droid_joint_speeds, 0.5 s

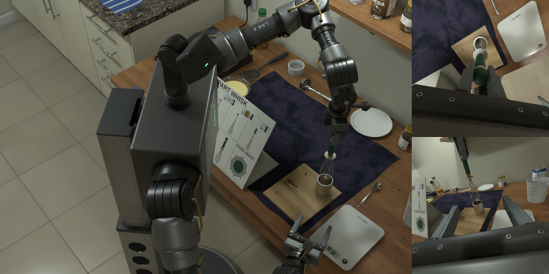R joints 16 41 -48 110 -16 13 -143, 452 -67 213, 36 93 -2, 93 -36 -1, 80. L joints 112 27 -117 109 -68 12 -6, 507 210 303, 2 1 -100, 7 -100 0, 24. Torso joints 820. Base. Camera 282 -963 1570, -11 66 -74, 99 13 -4

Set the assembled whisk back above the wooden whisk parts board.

[0.00, 0.00, 0.00, 0.00, 0.00, 0.00, 0.00, 0.28, -0.20, -0.02, -0.05, -0.06, 0.08, -0.19, -0.03, 1.00, 0.000, 0.000, 0.000, 0.000]
